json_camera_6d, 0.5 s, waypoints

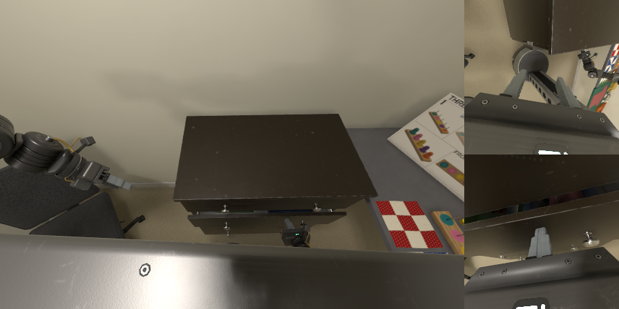R 272 332 879, -10 -36 93, 99 -5 9, 0. L -350 97 559, 48 49 73, 85 -6 -52, 60. Base. Camera 1054, 0 -54 -84
{"right": {"position": [0.272, 0.332, 0.879], "rotation": [-0.016, -0.932, -0.363, 0.994, -0.052, 0.091], "gripper": 0.000}, "left": {"position": [-0.350, 0.097, 0.559], "rotation": [0.212, -0.871, 0.443, 0.852, -0.058, -0.521], "gripper": 0.060}, "base": [0.000, 0.000, 0.000]}

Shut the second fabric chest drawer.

{"right": {"position": [0.273, 0.320, 0.883], "rotation": [-0.013, -0.927, -0.375, 0.995, -0.051, 0.090], "gripper": 0.000}, "left": {"position": [-0.350, 0.096, 0.560], "rotation": [0.212, -0.871, 0.444, 0.852, -0.058, -0.521], "gripper": 0.060}, "base": [0.000, 0.000, -0.001]}
